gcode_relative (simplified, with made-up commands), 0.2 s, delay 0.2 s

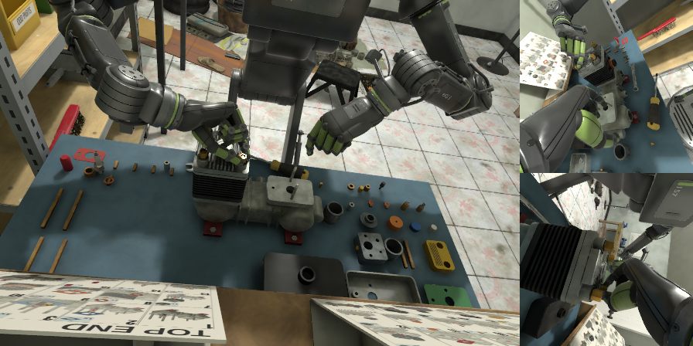R 467 -115 219, 43 72 -55, -84 54 4, 0, tips 14 41 123, 16 61 124, 7 44 64, -10 41 57, -21 41 52. L 371 73 181, -1 0 -100, -31 95 0, 39, tips 15 -10 124, 15 -84 125, 7 -43 74, -10 -40 66, -21 -39 60. Base. Camera 891 -154 662, -66 13 -74, -1 98 18

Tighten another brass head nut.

T1 G91 G1 X-0.9 Y0.7 Z-0.8 A-0.2 B0.0 C-5.5 S0.0
